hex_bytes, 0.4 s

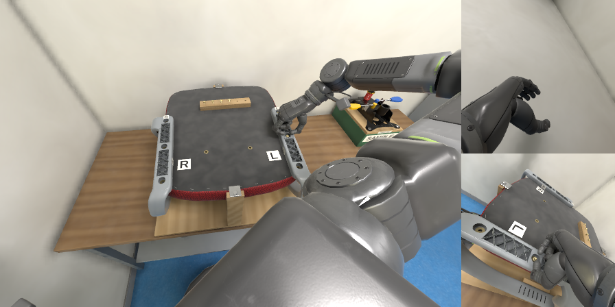R 196 441 451, 2 100 -7, -100 2 -4, 6, tips 17 32 107, 18 63 108, 7 44 73, -10 40 65, -22 40 58. L -513 356 66, -59 29 75, 37 93 -6, 60, tips 15 -9 124, 21 -84 125, 4 -84 125, -13 -85 121, -28 -87 109. Base. Head -43 50. Camera 709, 0 77 64, 100 0 0

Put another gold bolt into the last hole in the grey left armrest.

74C8C263B8057F1889EFA80080080080080080080080080080180080C8008008008008008008008008005FE800800800800800800800800800800800800800800800800800800800800
